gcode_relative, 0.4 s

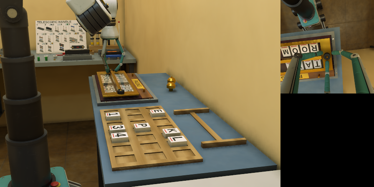R 400 127 44, 0 0 -100, 72 69 0, 36, tips 0 -24 200, 22 12 199, -21 12 200. Base. Camera 26 -1263 360, 34 90 -29, 94 -35 0

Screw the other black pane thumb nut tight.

G91 G1 X0.1 Y-0.5 Z0.4 A0.0 B0.0 C0.0 S23.2
M100 (thumb) 0.0 7.6 -0.1
M100 (index) -5.8 -2.9 0.1
M100 (middle) 6.2 -3.8 -0.1
